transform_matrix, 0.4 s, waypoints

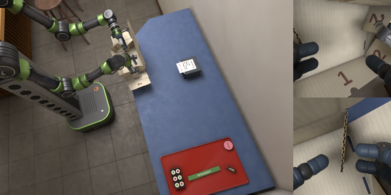R 621 -175 57, 46 -12 -88, -25 -97 0, 31, tips 0 -25 130, 12 24 130, -12 24 131. L 587 -27 91, 12 -63 -77, -5 -78 63, 60, tips 0 39 138, 12 -37 139, -12 -38 139. Base. Camera 569 -819 1137, 3 35 -93, 94 -33 -9
right matrix: 0.850 -0.249 0.463 0.621 -0.218 -0.968 -0.122 -0.175 0.479 0.003 -0.878 0.057; gripper: 0.031; thumb: 0.000 -0.025 0.130; index: 0.012 0.024 0.130; middle: -0.012 0.024 0.131
left matrix: 0.992 -0.053 0.117 0.587 0.033 -0.775 -0.631 -0.027 0.124 0.630 -0.767 0.091; gripper: 0.060; thumb: 0.000 0.039 0.138; index: 0.012 -0.037 0.139; middle: -0.012 -0.038 0.139
base: 0.000 0.000 0.000

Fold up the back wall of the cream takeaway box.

right matrix: 0.846 -0.242 0.476 0.625 -0.210 -0.970 -0.120 -0.176 0.491 0.002 -0.871 0.043; gripper: 0.029; thumb: 0.000 -0.022 0.130; index: 0.012 0.021 0.130; middle: -0.012 0.021 0.131
left matrix: 0.992 -0.056 0.109 0.589 0.027 -0.767 -0.641 -0.028 0.120 0.639 -0.760 0.081; gripper: 0.069; thumb: 0.000 0.040 0.138; index: 0.012 -0.056 0.141; middle: -0.012 -0.039 0.139
base: 0.001 0.000 0.000
